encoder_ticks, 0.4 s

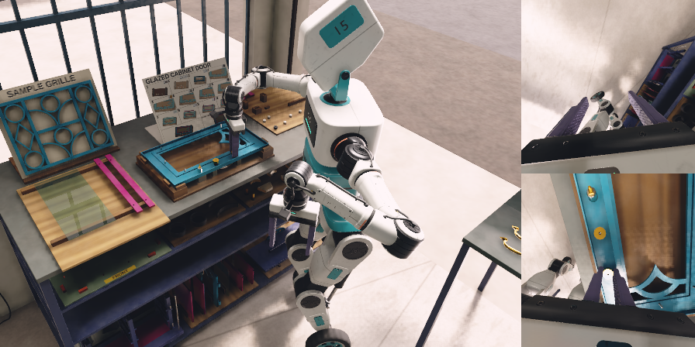R joints 74 47 -70 118 84 -102 53, 396 -188 77, 0 0 -100, 26 -97 0, 22. L joints 103 101 -80 130 103 -109 -79, 261 419 169, 0 0 -100, 94 -35 0, 95. Torso joints 368. Base. Camera 465 1295 1123, -10 -78 -61, -100 9 4
2887,2578,1251,3386,3001,885,2654,22,3218,3199,1141,3533,3225,808,1148,95,368,0,0,2048

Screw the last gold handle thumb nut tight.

2871,2578,1268,3388,2995,876,3236,18,3217,3201,1140,3535,3223,811,1148,95,369,0,0,2048
